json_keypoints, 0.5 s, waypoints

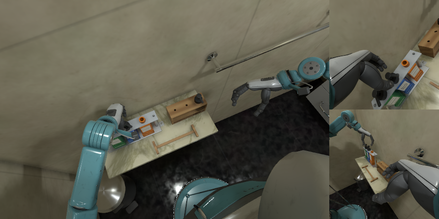R 344 -235 191, -34 55 -77, 85 52 0, 66, tips 15 6 124, 21 87 125, 4 88 125. L 504 186 184, 0 0 -100, -95 32 0, 44, tips 15 -17 124, 21 -76 125, 4 -76 125. Base. Camera 192 111 859, 39 -11 -92, -44 -90 -7
{"right": {"points": [384.8, -300.7, 282.9, 307.2, -257.9, 191.1, 380.8, -212.6, 190.8], "thumb": [14.9, 6.1, 124.4], "index": [21.4, 87.3, 125.3], "middle": [4.0, 87.7, 125.1]}, "left": {"points": [503.8, 186.5, 303.5, 474.0, 196.2, 183.4, 534.5, 176.1, 183.7], "thumb": [15.1, -17.4, 124.5], "index": [20.9, -76.1, 125.5], "middle": [3.9, -76.3, 125.3]}, "base": [0.0, 0.0, 0.000]}

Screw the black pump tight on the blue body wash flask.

{"right": {"points": [384.7, -300.6, 282.9, 307.1, -257.8, 191.2, 380.7, -212.5, 190.8], "thumb": [14.9, 5.9, 124.3], "index": [21.3, 87.1, 125.2], "middle": [4.0, 87.9, 125.1]}, "left": {"points": [503.6, 187.3, 264.5, 473.3, 195.5, 144.3, 535.1, 178.6, 144.6], "thumb": [15.3, -17.8, 124.3], "index": [20.9, -76.2, 125.5], "middle": [3.9, -75.5, 125.2]}, "base": [0.2, 0.2, 0.000]}
